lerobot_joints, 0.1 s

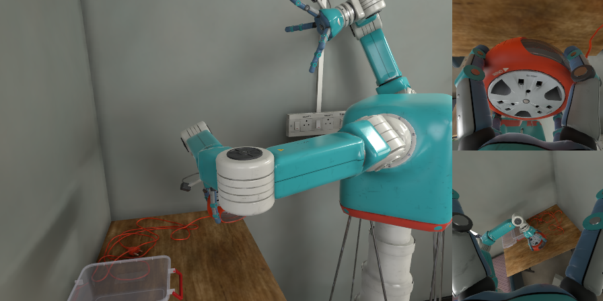R joints 153 37 -71 102 -89 67 61, 272 138 1373, 71 55 -43, -10 -53 -84, 126, tips 0 -105 99, 104 0 100, 0 104 100, -104 0 100. L joints 50 78 -44 109 -69 85 45, 390 309 943, -16 -39 -91, 98 4 -19, 126, tips 0 72 122, 73 0 122, 0 -75 122, -74 0 122. Torso joints 417. Camera -45 953 1293, 55 -80 -25, -83 -56 -3
{"right_j1.pos": 153.4, "right_j2.pos": 36.6, "right_j3.pos": -71.3, "right_j4.pos": 102.3, "right_j5.pos": -88.8, "right_j6.pos": 67.1, "right_j7.pos": 60.6, "right_grip.pos": 100, "right_thumb_x.pos": 0.0, "right_thumb_y.pos": -104.8, "right_thumb_z.pos": 99.2, "right_index_x.pos": 104.0, "right_index_y.pos": 0.0, "right_index_z.pos": 100.3, "right_middle_x.pos": 0.0, "right_middle_y.pos": 104.0, "right_middle_z.pos": 100.3, "right_ring_x.pos": -104.0, "right_ring_y.pos": 0.0, "right_ring_z.pos": 100.3, "left_j1.pos": 50.2, "left_j2.pos": 77.6, "left_j3.pos": -43.6, "left_j4.pos": 108.7, "left_j5.pos": -68.9, "left_j6.pos": 85.1, "left_j7.pos": 44.7, "left_grip.pos": 100, "left_thumb_x.pos": 0.0, "left_thumb_y.pos": 71.8, "left_thumb_z.pos": 122.2, "left_index_x.pos": 73.4, "left_index_y.pos": 0.0, "left_index_z.pos": 121.8, "left_middle_x.pos": 0.0, "left_middle_y.pos": -75.0, "left_middle_z.pos": 121.5, "left_ring_x.pos": -73.6, "left_ring_y.pos": 0.0, "left_ring_z.pos": 122.2, "t1.pos": 417.2}

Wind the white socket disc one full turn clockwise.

{"right_j1.pos": 153.4, "right_j2.pos": 36.6, "right_j3.pos": -71.3, "right_j4.pos": 102.2, "right_j5.pos": -88.8, "right_j6.pos": 67.1, "right_j7.pos": 60.5, "right_grip.pos": 100, "right_thumb_x.pos": 0.0, "right_thumb_y.pos": -105.2, "right_thumb_z.pos": 99.3, "right_index_x.pos": 105.3, "right_index_y.pos": 0.0, "right_index_z.pos": 98.9, "right_middle_x.pos": 0.0, "right_middle_y.pos": 105.5, "right_middle_z.pos": 98.5, "right_ring_x.pos": -105.3, "right_ring_y.pos": 0.0, "right_ring_z.pos": 98.9, "left_j1.pos": 46.3, "left_j2.pos": 78.8, "left_j3.pos": -46.6, "left_j4.pos": 111.1, "left_j5.pos": -76.4, "left_j6.pos": 81.8, "left_j7.pos": 46.4, "left_grip.pos": 94, "left_thumb_x.pos": -2.0, "left_thumb_y.pos": 40.6, "left_thumb_z.pos": 127.2, "left_index_x.pos": 31.4, "left_index_y.pos": -9.0, "left_index_z.pos": 126.8, "left_middle_x.pos": -7.0, "left_middle_y.pos": -12.0, "left_middle_z.pos": 121.5, "left_ring_x.pos": -15.6, "left_ring_y.pos": -9.0, "left_ring_z.pos": 123.2, "t1.pos": 417.2}
